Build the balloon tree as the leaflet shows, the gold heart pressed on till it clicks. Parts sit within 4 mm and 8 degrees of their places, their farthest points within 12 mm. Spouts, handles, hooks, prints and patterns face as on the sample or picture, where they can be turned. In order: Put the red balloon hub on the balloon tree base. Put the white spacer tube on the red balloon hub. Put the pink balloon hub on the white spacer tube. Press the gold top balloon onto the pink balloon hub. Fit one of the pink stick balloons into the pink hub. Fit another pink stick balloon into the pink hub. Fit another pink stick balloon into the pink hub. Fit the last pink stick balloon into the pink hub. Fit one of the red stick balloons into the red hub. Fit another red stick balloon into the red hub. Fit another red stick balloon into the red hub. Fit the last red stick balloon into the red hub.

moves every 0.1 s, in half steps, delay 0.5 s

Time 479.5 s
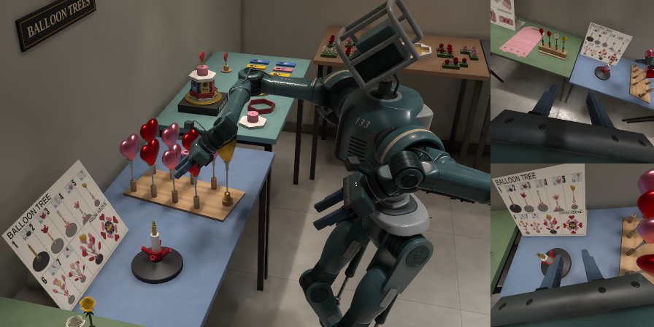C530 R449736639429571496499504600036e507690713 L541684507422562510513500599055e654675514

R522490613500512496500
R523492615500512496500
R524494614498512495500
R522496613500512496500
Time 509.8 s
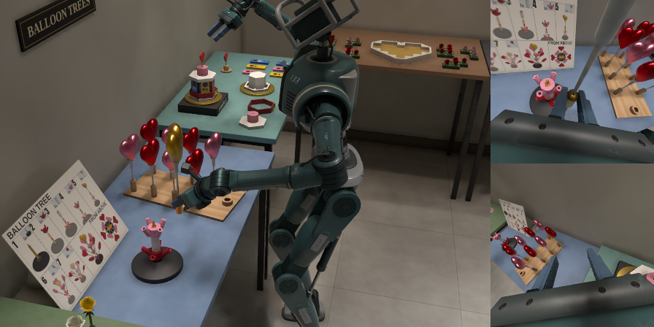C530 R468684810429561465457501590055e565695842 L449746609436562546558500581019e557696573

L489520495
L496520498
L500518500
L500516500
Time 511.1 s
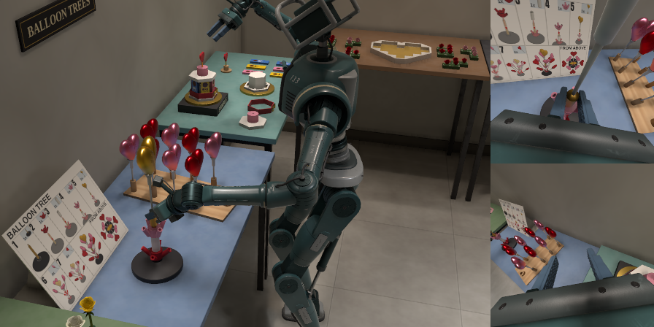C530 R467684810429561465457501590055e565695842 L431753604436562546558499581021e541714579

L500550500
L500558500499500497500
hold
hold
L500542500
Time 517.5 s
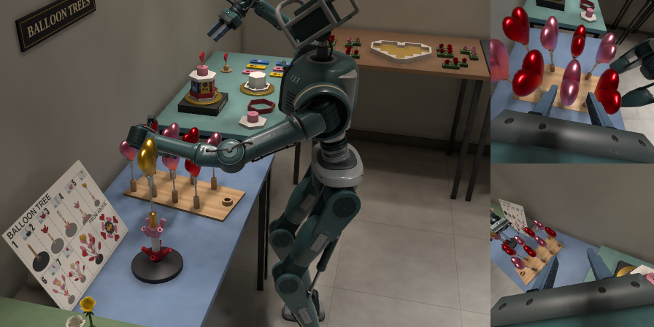C530 R467684810429561465457501590055e565695842 L435746683530566569592500460055e491715627

L501508507500500500497
L505516518500500500496
L510524526
L510528531499500502497
L510530531
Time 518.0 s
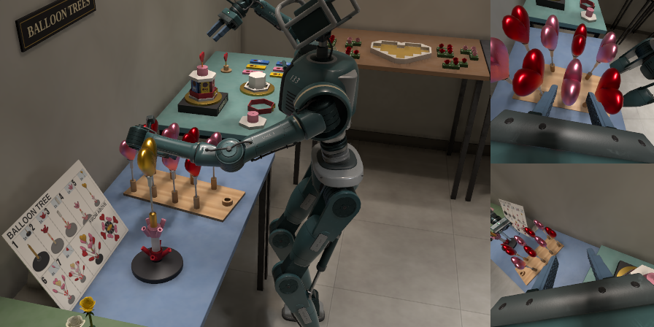C530 R467684810429561465457501590055e565695842 L434747683530566569592500460055e491715628

L511528529500500500497
L510522522
L510518517500500500497
L504510511
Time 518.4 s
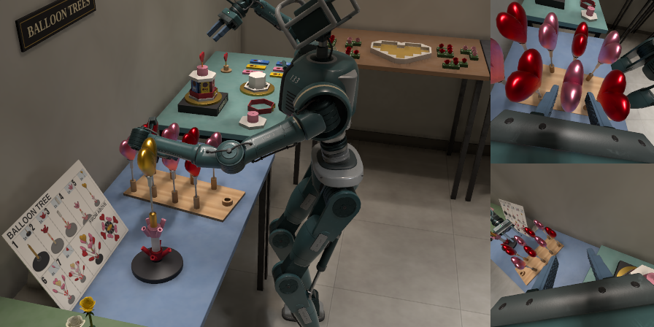C530 R467684810429561465457501590055e565695842 L436750687530566569592500460048e492717629

L501504503500500500497
L500500500
hold
L500500500500500500497
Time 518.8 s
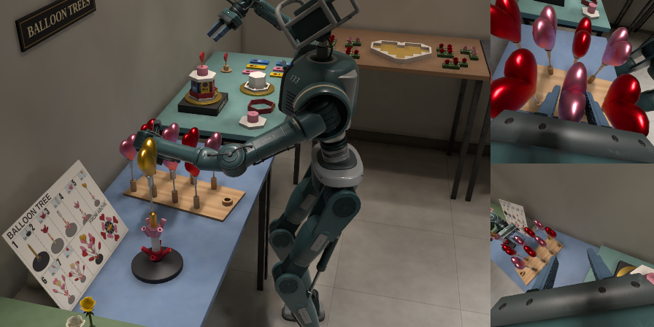C530 R467684810429561465457501590055e565695842 L438756692530567568592500460042e493721630

hold
hold
L500484500
L500466500
L498446499500500500497
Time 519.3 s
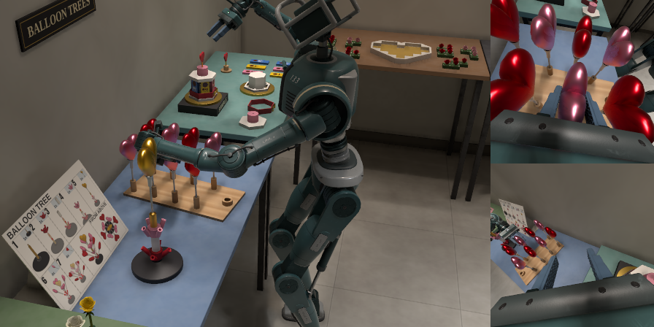C530 R467684810429561465456501590055e565695842 L438757693530567568592500460040e493722630

L498434499500500500496
L499428497500498500508
L498426495501494498500
L493418486502486495508
L489410475502480490500
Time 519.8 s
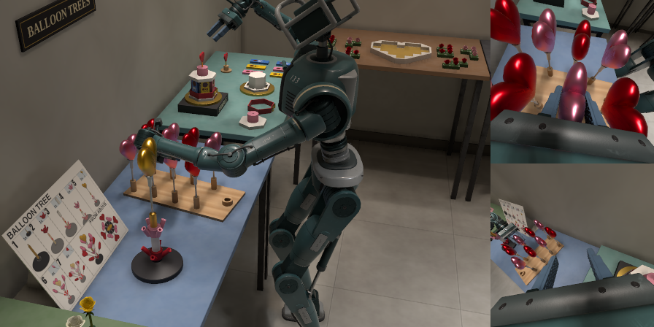C530 R467684810429561465457501590055e565695842 L438753693530567568592500460038e493721630

L484404467502474486500
L481404463503470484500
L480408461503466484500
L480416461503466484500
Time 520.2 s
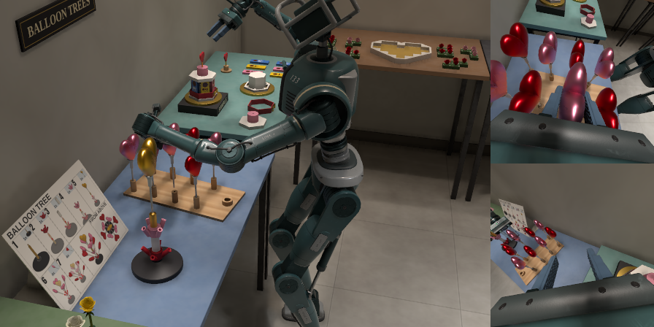C530 R467684810429561465456501590055e565695842 L438739693529567569593500462037e491715628

L480424461503466484500
L480430461502466486500
L482438461502468486500
L484446467503474488500
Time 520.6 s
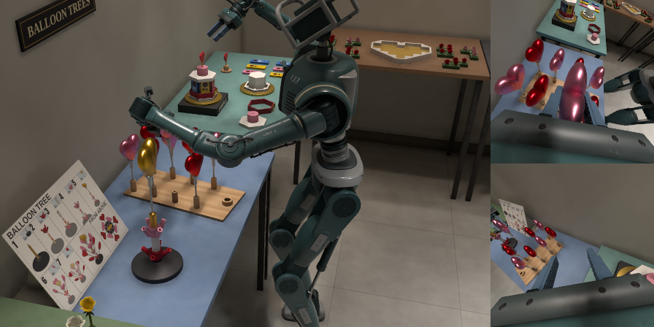C530 R467684810429561465456501590055e565695842 L435719686522563575597491479036e491708623

L487460475502480490500
L492474483501486494500
L497488492
hold
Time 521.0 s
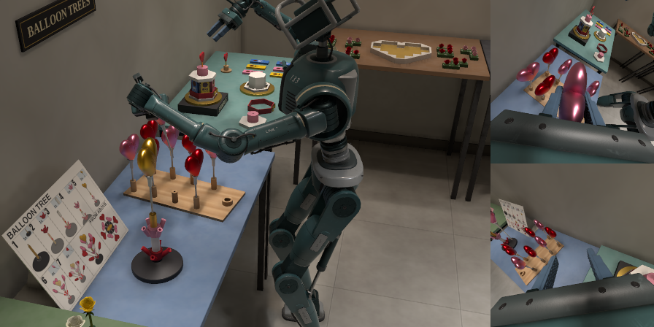C530 R467684810429561465456501590055e565695842 L431704679511560579598481501036e492701617

L500500500500500500500
hold
hold
B501502500
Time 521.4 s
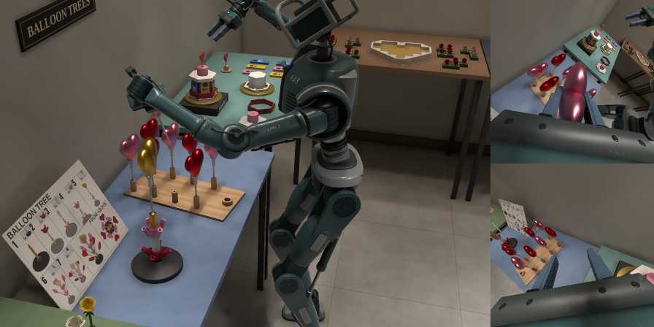C530 R467684810429561465457501590055e565695842 L428693672502558581595473518036e493696614

B502506500
B503511500
B504516500
B505519500
B506523500
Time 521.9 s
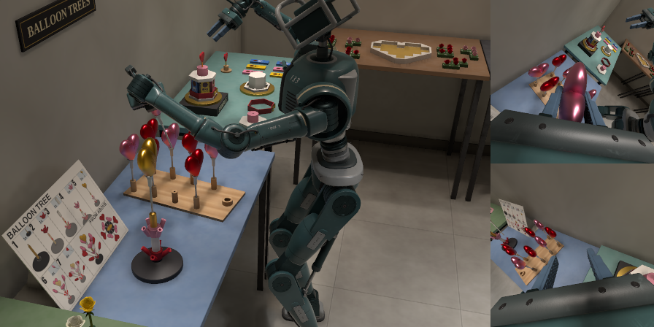C530 R467684810429561465457501590055e565695842 L428692672501558581594472519036e493696614

B507527499
B508530499
B509532500
B509534500
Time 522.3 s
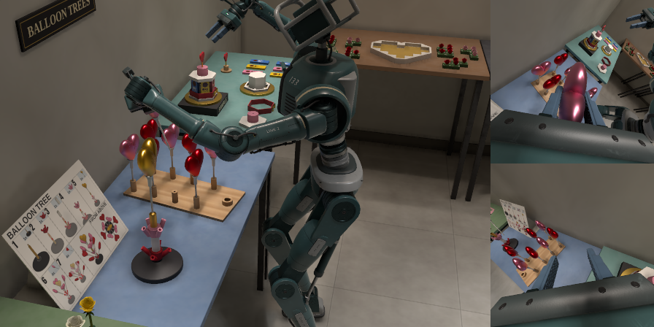C530 R466684805429561465456501590055e564695838 L427692666501559581594472519036e492696610

B510536500
L500500500 B510538499
B511539499
B511539499
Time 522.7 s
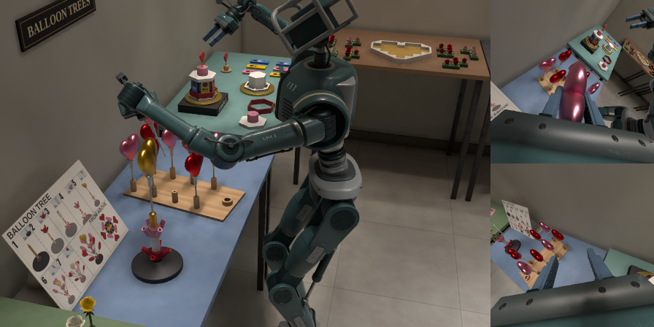C530 R464684793429561465457501590055e562695827 L424692655501558581594472519036e489696599

B511538500
B510538500
B510537500
B509535500
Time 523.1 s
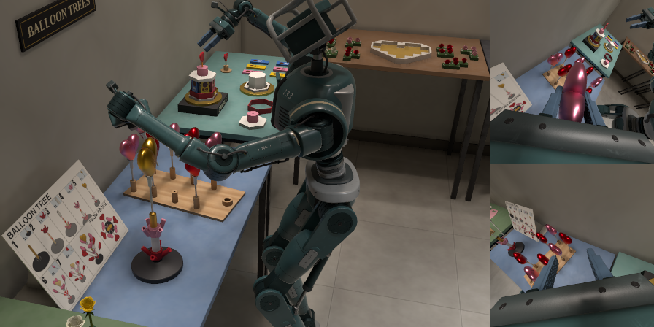C530 R460684778429561466457501590055e558695812 L420692640501558581594472519036e485696584

B509532500
B508530499
B507526499
B506523500
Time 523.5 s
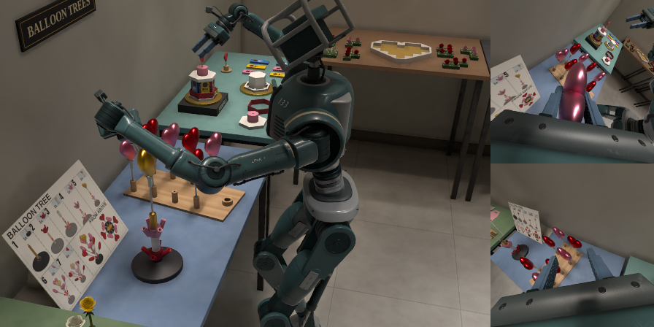C530 R456684762429561466457501590055e554695795 L416692623501559581594472519036e481696568

B505519500
B504515500
B503511500
B502507500
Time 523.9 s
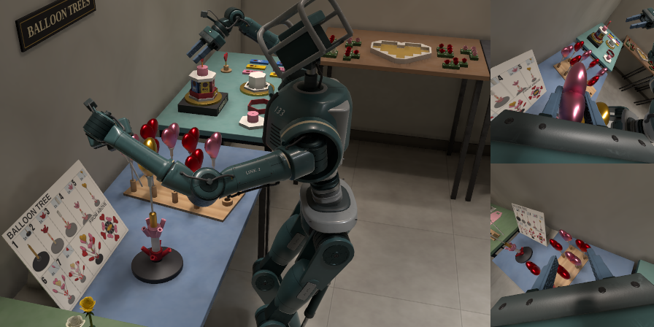C530 R453684749429561466457501590055e550695781 L413692611501558581594472519036e477696554

hold
hold
hold
hold
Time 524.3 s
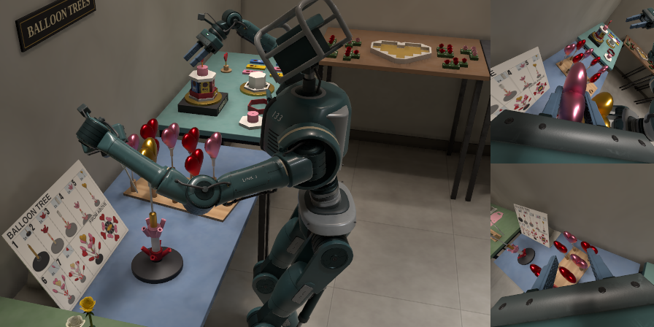C530 R450684740429561466457500590055e548695773 L410692602501558581594472519036e475696545

hold
L499510493501494498500
L496522485501488494500
L492538473502482490500
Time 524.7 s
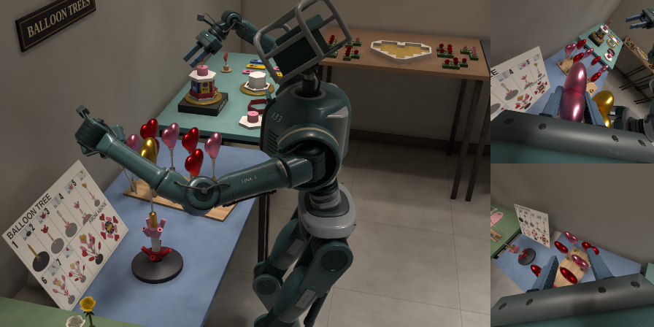C530 R450684739429561466457501590055e548695771 L410692601501558581594472519036e474696543

L490550463503476488500
L489558456502470486500
L490558454502466486500
L488552453502466486500
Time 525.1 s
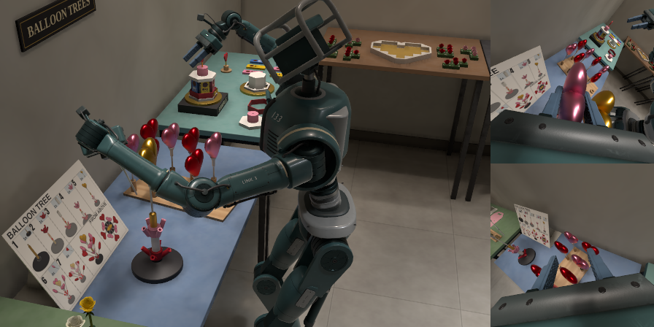C530 R450684739429561466457501590055e548695771 L410694600500558581593471521036e475697543

L489542456502468486500
L492538464502474486500
L497534477502480490500
L501530492501488494500
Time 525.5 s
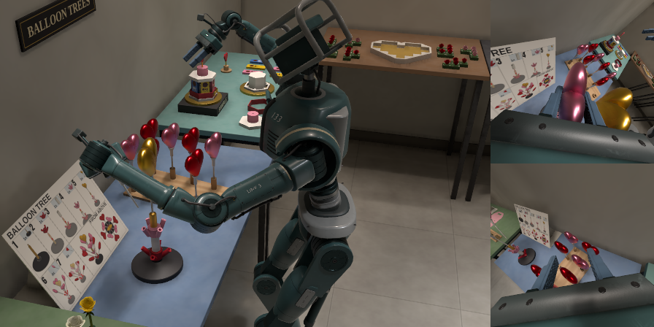C530 R450684739429561466457501590055e548695771 L408704592490558581585462537036e480703536

L505524502
L506518507500500500500
L503510503
L502504501
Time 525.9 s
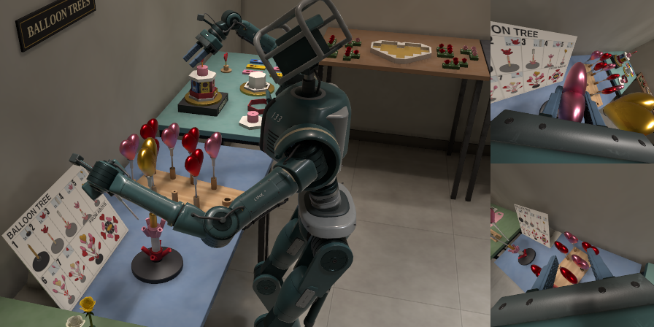C530 R450684739429561466457501590055e548695771 L406714584479558579571453553036e486708529

hold
hold
hold
hold
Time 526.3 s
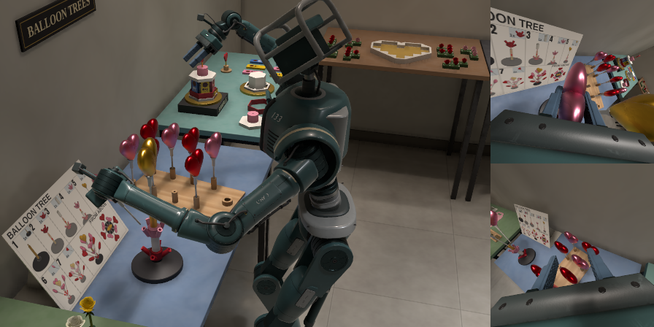C530 R450684739429561466457501590055e548695771 L407718584477558578568452556036e489711527

L503510503
L506520507
L509526509
L509526509
L506526505503500499500
L505526504503500497500
L503522503
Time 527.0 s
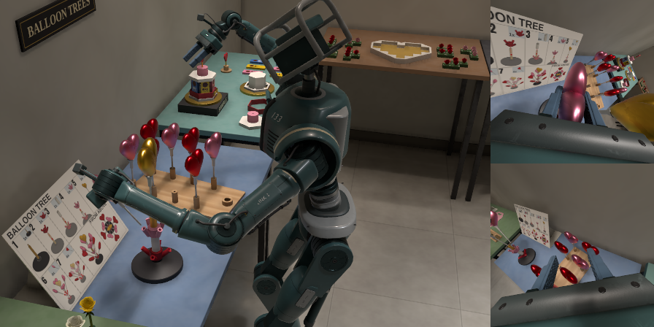C530 R450684739429561466457501590055e548695771 L407719584477558578568452556036e489712527

L503520503502500496500
L503516503
L503514503501500498500
L502510501
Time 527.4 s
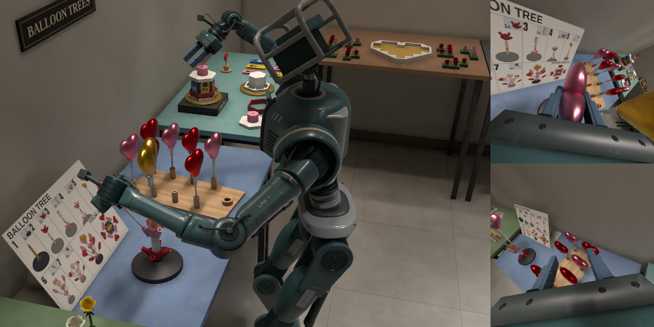C530 R450684739429561466457501590055e548695771 L409724586477558578568452556036e491715526

hold
hold
hold
L500502500500502500521
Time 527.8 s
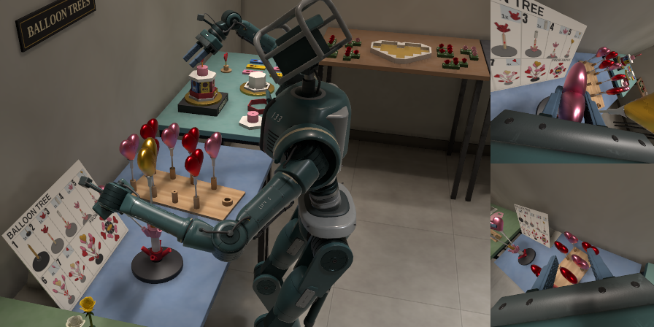C530 R450684739429561466457501590055e548695771 L409729587478557579567449555036e492717526

hold
L499498502500500500500
hold
hold
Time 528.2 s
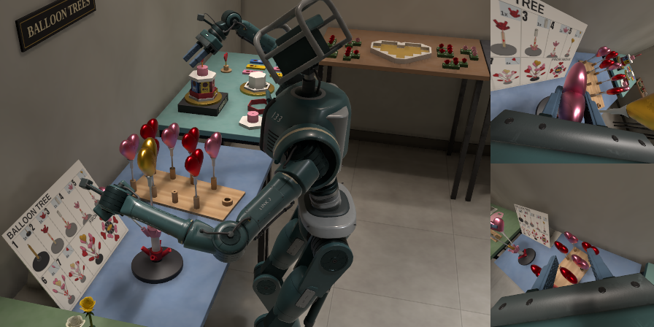C530 R450684739429561466457501590055e548695771 L409730587478557580566449555036e493717526

hold
hold
hold
R506514496500496500500 L504492486
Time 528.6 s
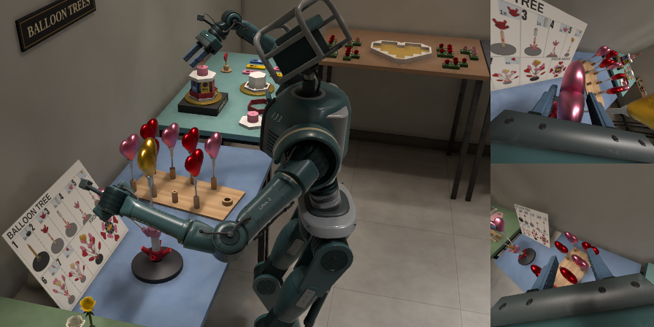C530 R450684739429561466457501590055e548695771 L409730587479556580567449554057e492718527

R512532492500490500500 L508482473
R522552486501484498500 L512470459
R530568481503478499500 L515464452
R537582477503472497500 L520460445497496503500
R543588473502470496500e545528487 L529458445493492506500
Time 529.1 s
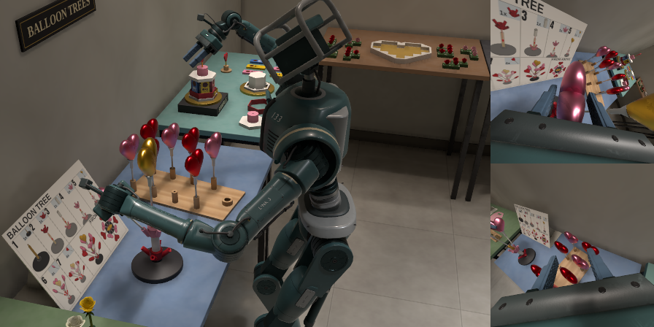C530 R450684739429561466457500590055e548695771 L409730587479557580567449554057e492717526

R548592471502468496500e546528485 L541454442490488509500
R551590470501468498500e547526484 L552452438488484512500
R551590470503468497500e540522485 L559450436485480515500
R549590469503468497500e532518486 L562448435483480514500
